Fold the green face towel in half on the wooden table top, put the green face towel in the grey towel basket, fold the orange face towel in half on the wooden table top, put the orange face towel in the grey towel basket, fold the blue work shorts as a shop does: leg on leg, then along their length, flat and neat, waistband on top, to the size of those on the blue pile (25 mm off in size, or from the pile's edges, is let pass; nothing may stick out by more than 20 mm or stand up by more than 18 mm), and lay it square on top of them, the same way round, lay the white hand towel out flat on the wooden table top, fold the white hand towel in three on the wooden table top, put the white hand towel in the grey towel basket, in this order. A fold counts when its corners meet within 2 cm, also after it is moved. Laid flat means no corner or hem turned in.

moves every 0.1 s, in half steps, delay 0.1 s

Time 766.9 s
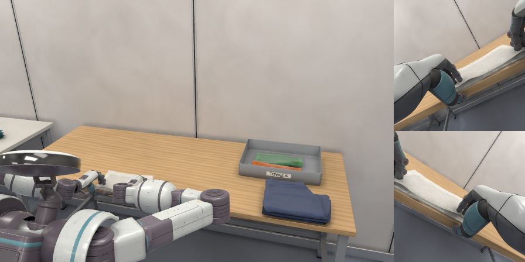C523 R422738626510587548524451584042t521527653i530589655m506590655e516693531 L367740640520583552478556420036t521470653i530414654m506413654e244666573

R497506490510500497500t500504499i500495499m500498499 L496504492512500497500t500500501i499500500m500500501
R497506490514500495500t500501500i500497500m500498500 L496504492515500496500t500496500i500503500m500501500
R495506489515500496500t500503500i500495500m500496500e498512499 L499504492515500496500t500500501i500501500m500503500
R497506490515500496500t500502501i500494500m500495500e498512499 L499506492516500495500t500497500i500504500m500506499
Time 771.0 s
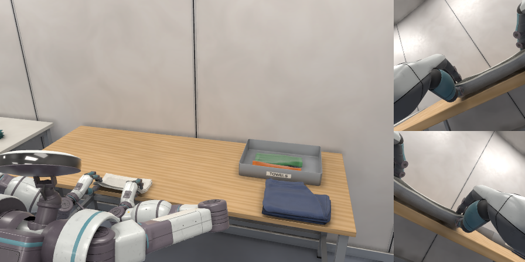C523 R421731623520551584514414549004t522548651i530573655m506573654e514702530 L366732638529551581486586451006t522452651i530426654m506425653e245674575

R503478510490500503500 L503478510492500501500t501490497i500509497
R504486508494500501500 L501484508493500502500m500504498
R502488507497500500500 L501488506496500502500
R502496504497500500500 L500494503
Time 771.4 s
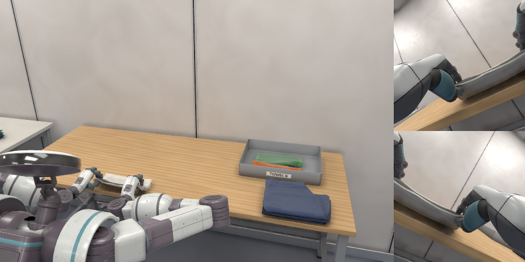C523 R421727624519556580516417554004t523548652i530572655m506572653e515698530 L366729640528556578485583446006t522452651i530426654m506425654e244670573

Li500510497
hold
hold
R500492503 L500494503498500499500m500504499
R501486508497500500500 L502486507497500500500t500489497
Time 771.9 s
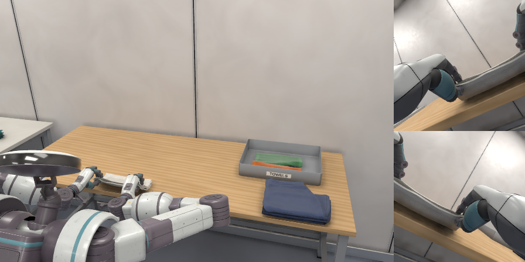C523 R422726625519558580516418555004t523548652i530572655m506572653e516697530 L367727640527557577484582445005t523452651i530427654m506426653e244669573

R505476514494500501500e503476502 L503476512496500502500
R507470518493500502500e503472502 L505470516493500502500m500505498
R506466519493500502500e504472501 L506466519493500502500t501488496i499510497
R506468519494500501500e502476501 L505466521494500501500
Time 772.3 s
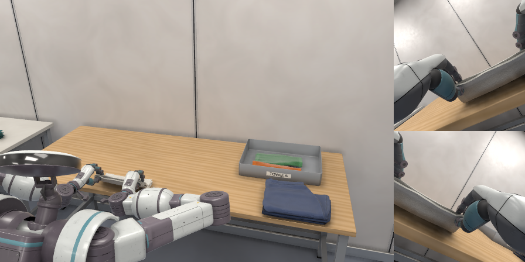C523 R423722627519560578517420558004t523548652i530572655m506572653e516694530 L367723643527560576484580442005t523452652i530426654m506426654e244666573

R506468522494500501500e502476501 L506468522494500501500
R506470522494500501500e500476503 L506470522494500501500i500511496
R505470524496500502500e499476504 L508470523494500501500m501505498
R507470525496500502500 L505472524496500502500
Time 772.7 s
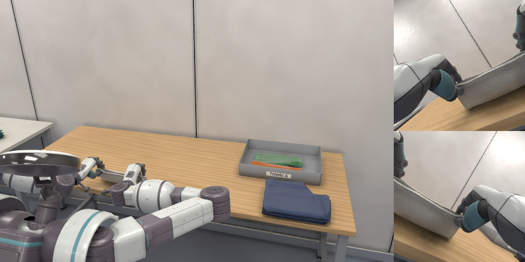C523 R424716632518564575517423561004t523548652i530572655m506572653e516689531 L369717647526563573483578439005t522452652i530427654m505426654e244661572

R507470525496500502500 L507470525496500502500
R508472523494500501500 L507470525494500501500
R508470523496500502500 L509468521494500501500
R506470522496498502500e499476502 L506470519496500502500
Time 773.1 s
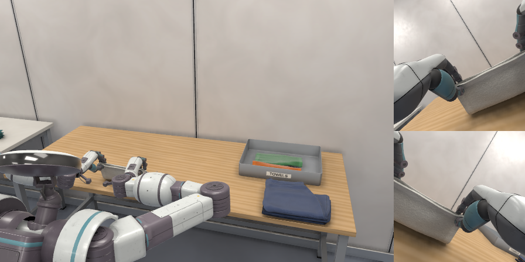C523 R425710637518566573518425564004t523548652i530572655m506572653e516685531 L370711652526566571482575436005t523452652i530427654m506426654e245656572

R504470518e499476502 L504468518496500502500
R504466515497500500500e498476503 L504468515
R503466512497500500500e499478502 L505466514497500500500
R505464514497500500500 L503466512
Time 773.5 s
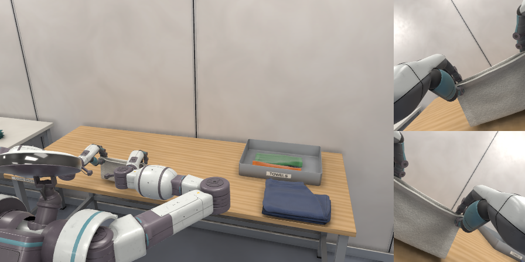C523 R426703641517568571519427566004t523548652i530572655m506572653e516680532 L371705656525568569481573434005t523452652i530427654m506426654e246652572

R506464512497500500500i499488496 L503462512499500502500
R505464511 L503462510
R503464510499500502500e500476500 L503462510497500500500
R501464508497500500500 L502462507
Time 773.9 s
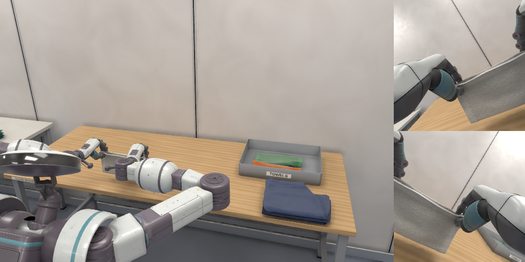C523 R427696643516570570519428567004t522547652i530572655m506572653e516676532 L372697658524569568481572433005t523452652i530427654m506426654e247647571

R501462506m500497499 L502464504
R500462503 L500464503
R502462501 L500464503
R502464501i499487496e498476499 L500462503
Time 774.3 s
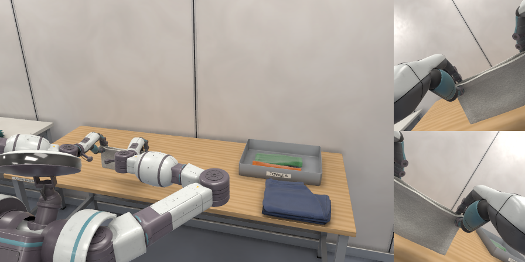C523 R427688644516571569519429568004t522547652i530572655m506572653e515671532 L372690660524570567481571432005t523452652i530427654m506426654e247644570

R502464501 L500462503
R500462503t501514496 L500464500
R500466503m501497498 L500466500
R502472501t501515495m501496499 L500472500
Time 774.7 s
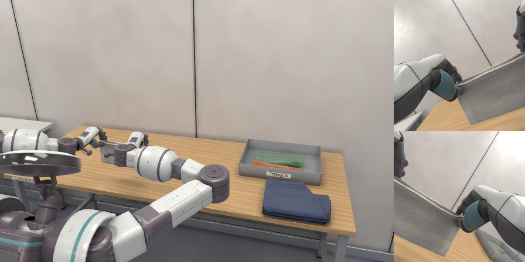C523 R427681645516571569519429568004t522547652i530571655m506572653e515667532 L372682660524570567481571432005t523452652i530427654m506426654e247640568

R500478500i500487495 L500478500
R500484500e502486497 L500484500
Rt501515495i500486495
hold
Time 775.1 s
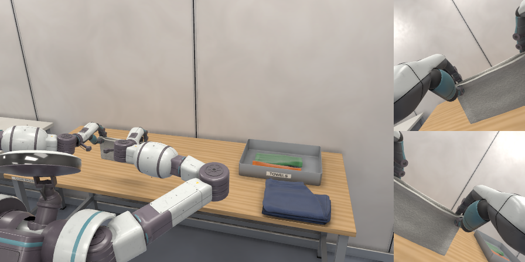C523 R427676645516571569519429568004t522547652i530571655m506571654e515665532 L372677660524570567481571432005t523452652i530427654m506426654e247638567

hold
hold
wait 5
B501499500
B502497500
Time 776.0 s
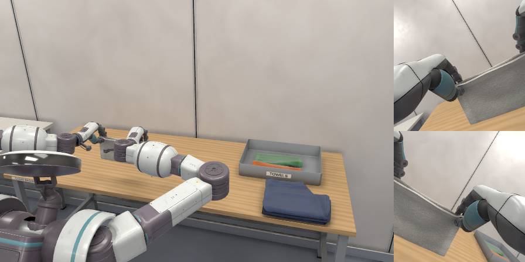C523 R427676645516571569519429568004t523547652i531571655m506571654e515664532 L372677660524570567481571432005t523452652i530427654m506426654e247638567

B503494500
L502500501 B503492500
B504490500
B505489500
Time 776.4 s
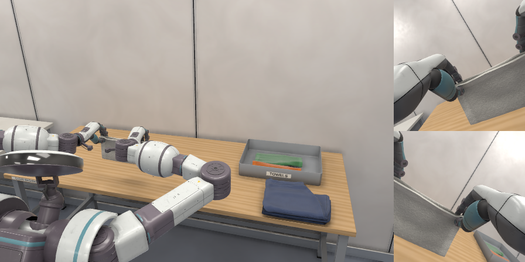C523 R430676646516571569519429568004t523547652i531571655m506571654e517664532 L374677661524570567481571432005t523452652i530427654m506426654e249638567

B507487500
B508486500
B508484500
B509482500
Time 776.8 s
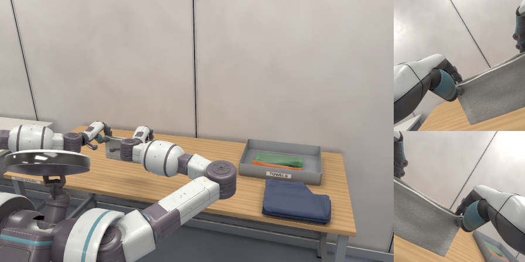C523 R435676647516571569519429568004t523547652i531571655m506571654e523664534 L380677662524570567481571432005t523452652i530427654m506426654e255638568

B510479500
B511478501
B511476501
B512475500
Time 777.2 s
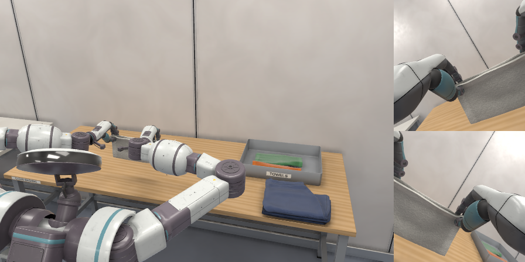C523 R444675648516571569519429568004t523547652i531571655m506571654e532664535 L389677663524570567481571432005t523452652i530427654m506426654e263638570

B513473500
B514472500
B514470500
B515469500
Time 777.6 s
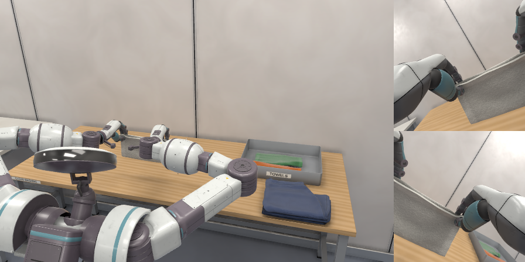C523 R456676651516571569519429568004t523547652i531571655m506571654e544664538 L401677666524570567481571432005t523452652i530427654m506426654e275638572

B516468501
B517467501
B517465500
B517464500
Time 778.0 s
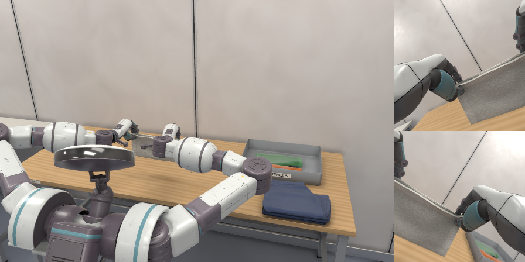C523 R470676654516571569519429568004t523547652i531571655m506571654e558664541 L415677669524570567481571432005t523452652i530427654m506426654e290638575

B518463500
B519462500
B519461500
B519461501
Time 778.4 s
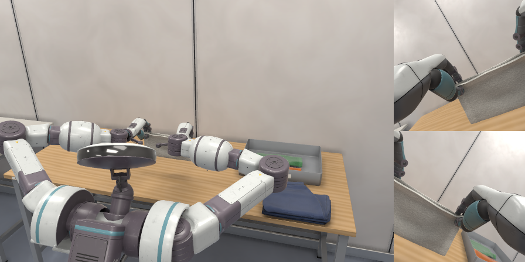C523 R487675657516571569519429568004t523547652i531571655m506571654e575664544 L432677672524570567481571432005t523452652i530427654m506426654e307638578

B519460501
B520459500
B520459500
B521458500
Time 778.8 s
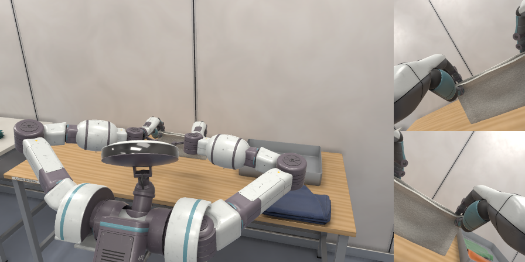C523 R505676660516571569519429568004t523547652i531571655m506571654e593664548 L450677675524570567482571432005t523452652i530427654m506426654e325638581

B521458500
B521457500
B521457501
B521457501
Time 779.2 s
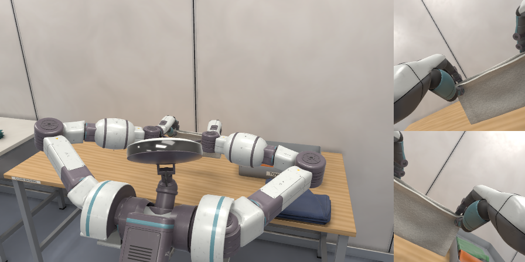C523 R524676664516571569519429568004t523547652i531571655m506571654e612664552 L469677679524570567481571432005t523452652i530427654m506426654e344638585

B521458501
B520458500
B520457500
B521457500
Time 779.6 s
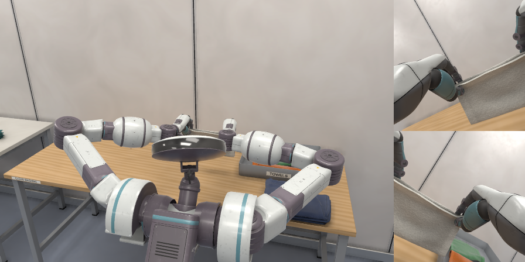C523 R543676668516571569519429568004t523547652i531571655m506571654e631664556 L488677683524570567482571432005t523452652i530427654m506426654e363638589

B521458500
B520459500
B520459501
L498498499 B520459501
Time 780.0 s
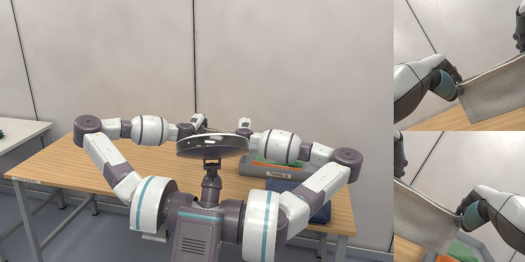C523 R563676672516571569519429568004t523547652i531571655m506571654e651664559 L507677687524570567482571432005t523452652i530427654m506426654e382638592

B520460500
B519461500
B519462500
B518463501
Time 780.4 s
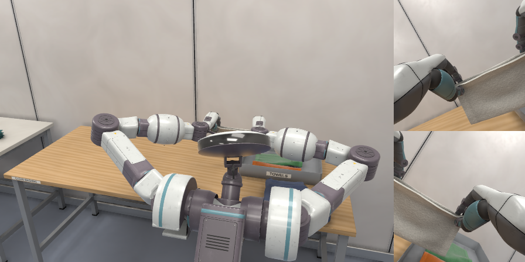C523 R581676676516571569519429568004t523547652i531571655m506571654e669664563 L525677690524570567482571432005t523452652i530427654m506426654e400638596

B518464500
B517464500
B517465500
B516467501
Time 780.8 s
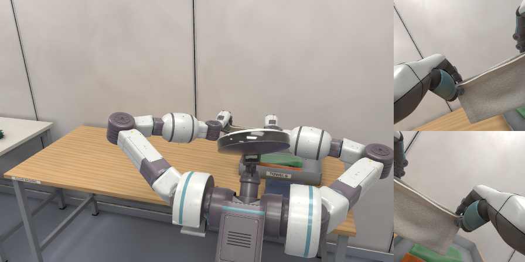C523 R597676679516571569519429568004t523547652i531571655m506571654e685664567 L542677694524570567482571432005t523452652i530427654m506426654e417638599

B515469500
B514470500
R498498499 B514471500
B514472501
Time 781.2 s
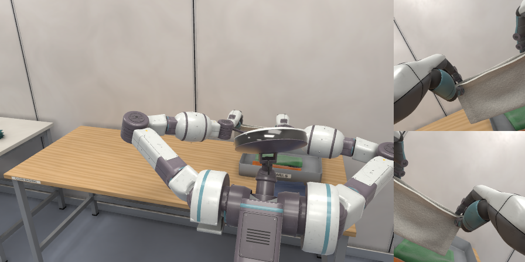C523 R611676682516571569519429568004t523547652i531571655m506571654e700664570 L556677697524570567482571432005t523452652i530427654m506426654e431638602

B513474500
B512476500
B511478500
B510479501
